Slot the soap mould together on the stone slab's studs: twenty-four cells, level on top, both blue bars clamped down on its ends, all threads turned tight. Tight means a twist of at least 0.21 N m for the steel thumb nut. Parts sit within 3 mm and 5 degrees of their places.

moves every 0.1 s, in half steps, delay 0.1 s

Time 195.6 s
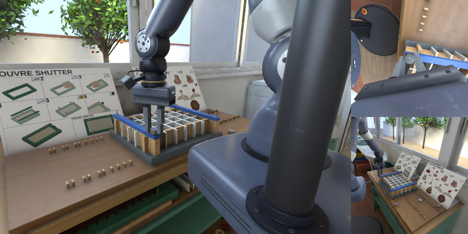C518 R485550381500600500411500546027e523418360

R502500501500602500500
R502500501500600500500
R502500501500602500500
R502500501500602500500
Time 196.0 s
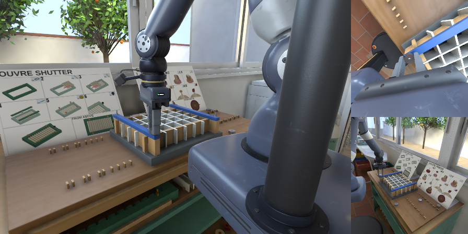C518 R485550381499600500477500597027e523418360

R503500499500600500500
R503500499500600500500
R503500499500600500500
R503500499500602500500
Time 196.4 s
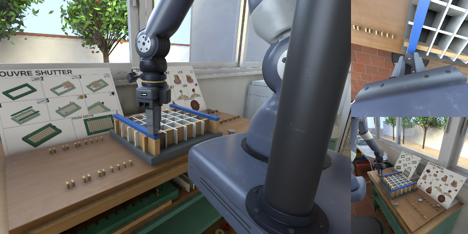C518 R485550381499600500550500586027e523418360

R503500499500602500500
R503498499500602500500
R501498498500602500500
R501498498500602500500
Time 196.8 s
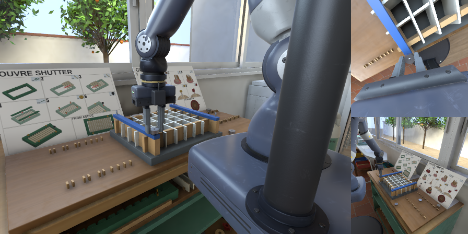C518 R485550381499600500596501528027e523418360

R501498498498602499500
R501498498498596499500
R501498498500580500500
R501498498500558500500
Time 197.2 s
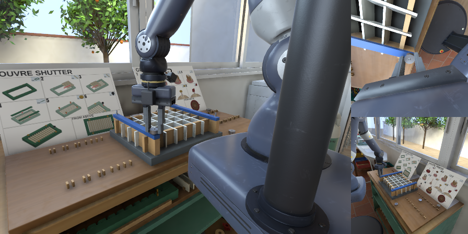C518 R485550381500600500590500457027e523418360

R501498498499536502500
R500498500499524502500
R500498500500518500500
R500498500500518500500
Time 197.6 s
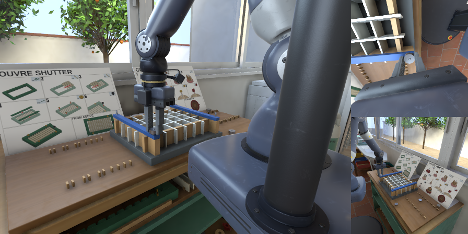C518 R485550381499600500578500437027e523418360

R500498500500518500500
R502498501500516500500
R502498501500516500500
R502498501500516500500
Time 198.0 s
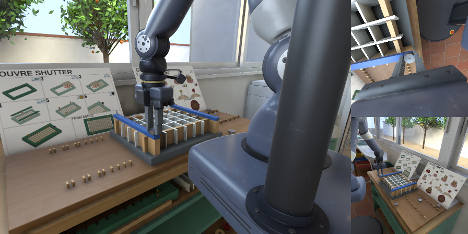C518 R485550381500600500568500427027e523418360

R502498501500516500500
R502498501500516500500
R500500500500518500500
R500500500502518501500
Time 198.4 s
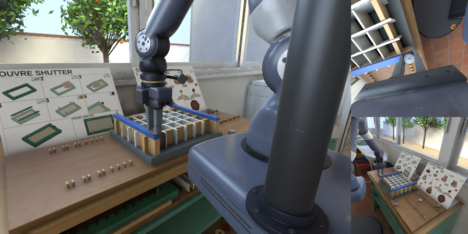C518 R485550381500600500560500420027e523418360

R502500501501528503500
R502498501499540502500
R502498501500546500500
R500498500500548500500
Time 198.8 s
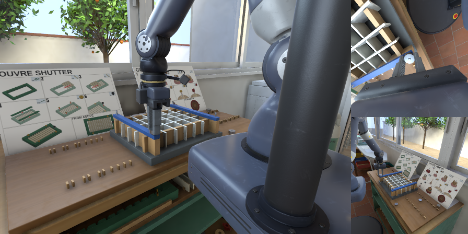C518 R485550381499600500538500408026e523418360

R500498500500548500500
R502500501500490500500
hold
hold
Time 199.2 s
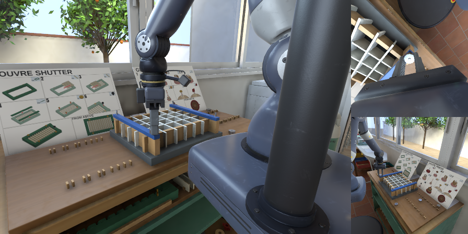C518 R485550381500600500524500403026e523418360

hold
hold
R502500501500496500512
hold
hold
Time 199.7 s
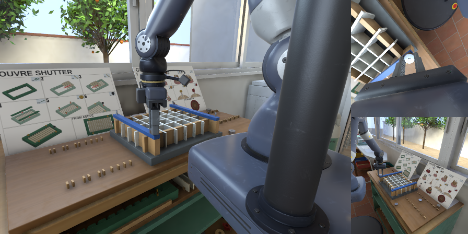C518 R485550381500600500530500404030e523418360

R503498499
R503498499
hold
R502496501
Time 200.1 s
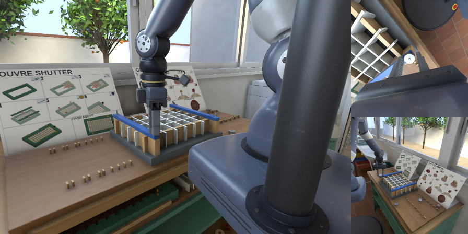C518 R485550381500600500530500405037e523418360

R502482501
R502470501
R503466499
R503470499
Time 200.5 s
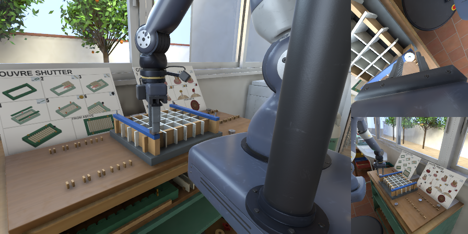C518 R485546381499600500531500405037e527416357

R500482500
hold
hold
hold
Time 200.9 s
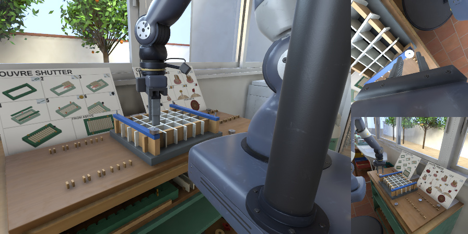C518 R485543381500600500531500405037e529415356

B500499500
B502491500
B506478500
B510465500
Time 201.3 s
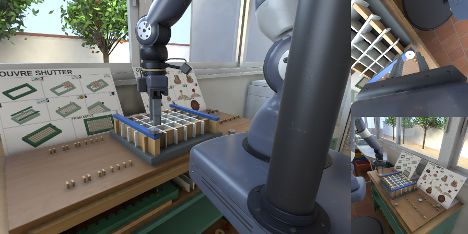C518 R488543383500600500531500405037e532415359

B512453500
B514446500
B515444500
B514446500
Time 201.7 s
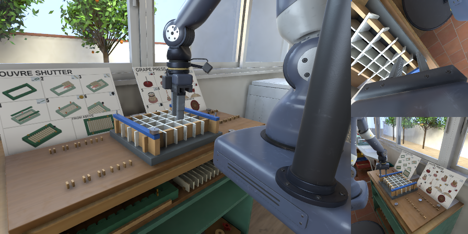C518 R504543396499600500531500405037e546415370

B513450500
R503498499 B510460500
B508471500
B504486500
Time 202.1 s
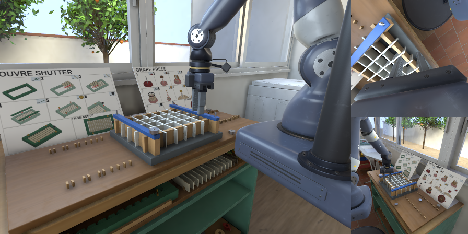C518 R521542410499600500531500405037e565415385

hold
hold
hold
hold
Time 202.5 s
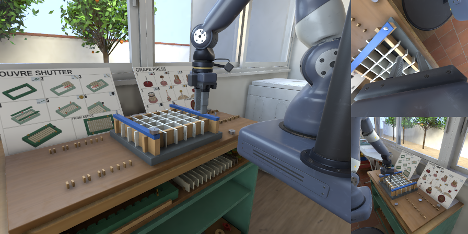C518 R522543410500600500531500405037e566415386

R512496508500488500503
R525496517500472500500
R539496526500456500500
R548498533500442500500
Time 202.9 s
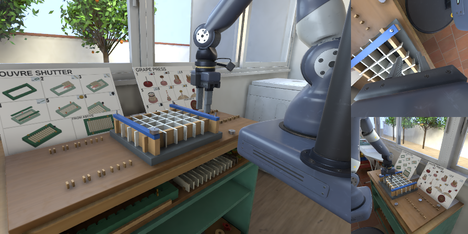C518 R526542414500600500548500412040e568415387

R555500538500434500500
R556500539500432500500
R559500538501430498500
R556498539501432498500
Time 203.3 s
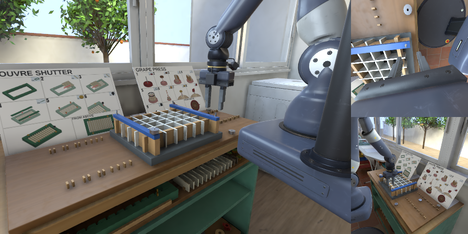C518 R538542422500600500585500447040e574414389

R555498538500432500500
R555500538500432500500
R556502539501432498500
R556510539501432498500
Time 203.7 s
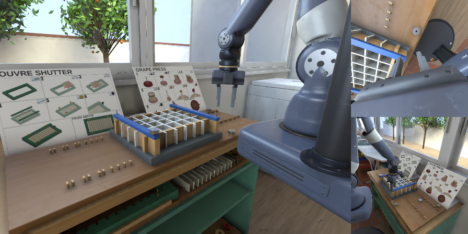C518 R549542430499600500599501489040e577413391

R549536536500438500500
R539564529502448501500
R525584517503468499500
R511588505501486498500
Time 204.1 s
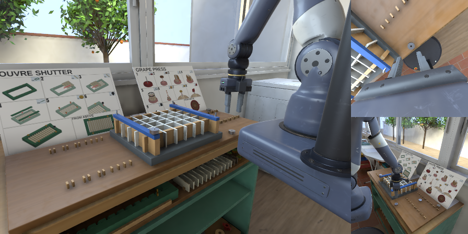C518 R559555437500600500595500532040e575419406

R502572501
R502550501
R503524499
hold
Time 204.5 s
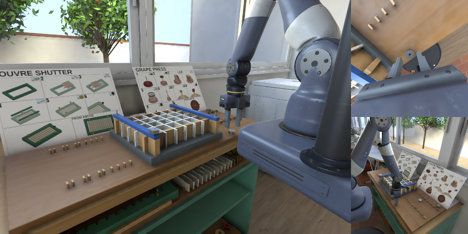C518 R559567438500600500594500534040e570426417

R501498498
hold
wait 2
R502512501
R501524503
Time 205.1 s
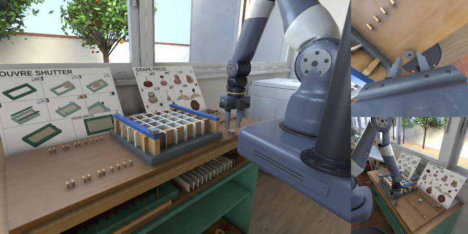C518 R559567437500600500594500534040e569427418

R501528503
R502524501
R502514501
hold
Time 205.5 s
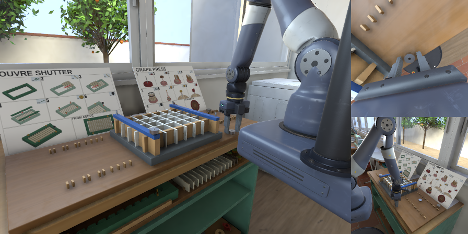C518 R559573438500600500594500534040e566431423

R501500498
R501500498500500500460
hold
hold
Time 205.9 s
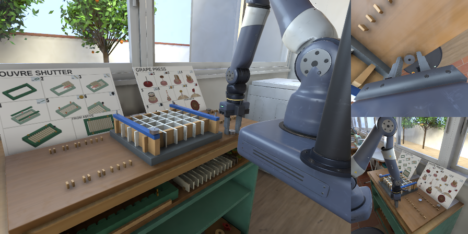C518 R559573438500600500594500534033e566431423

hold
hold
hold
R502488501
R502474501
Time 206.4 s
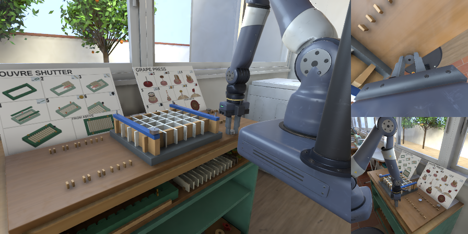C518 R559572438500600500594500534027e567430422

R501460498
R501446498
R501426498
R497410496500496500500
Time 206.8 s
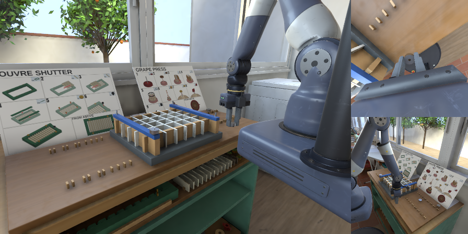C518 R559560438500600500594500534027e572422411

R481410488500478500500
R464422478500462500500
R448450470500448500500
R439478465498438499500
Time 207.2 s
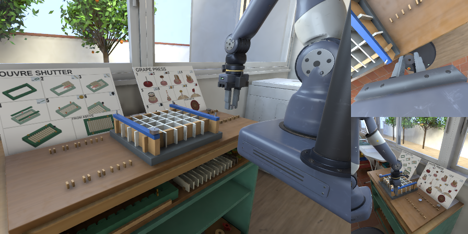C518 R554544434500600501586499552027e578415396

R437494464497434501500
R441500466499438502500
R457510474499454502500
R475518483499474502500
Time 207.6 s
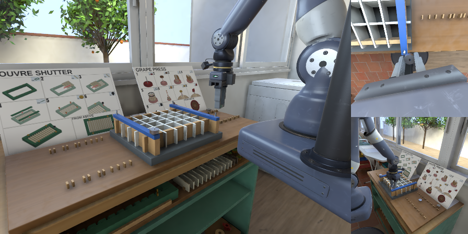C518 R540543426500600500551499586027e573415392

R490514493499488502500
R498504499500496500500
hold
hold
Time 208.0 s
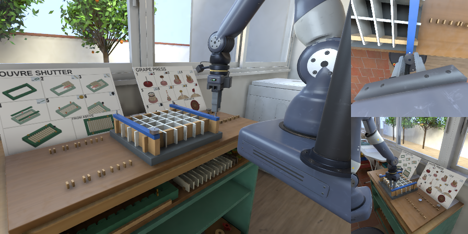C518 R538545426500600500546500589027e571415393

hold
R503502499
R503506499
R500508500
R500508500
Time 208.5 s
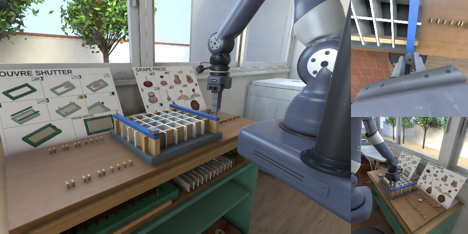C518 R538546425500600500546500589027e570416393

R502508501
R500498500
R500494500
hold
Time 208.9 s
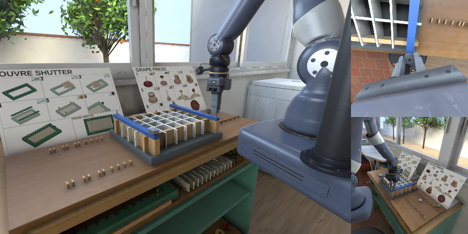C518 R538547426500600500546500589027e570416394

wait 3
R503500499
hold
hold
R502502501
hold
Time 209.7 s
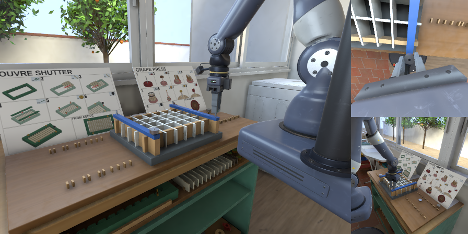C518 R538547426500600500546500589027e569416394

R503502499
R503502499
R501504498
R500508500
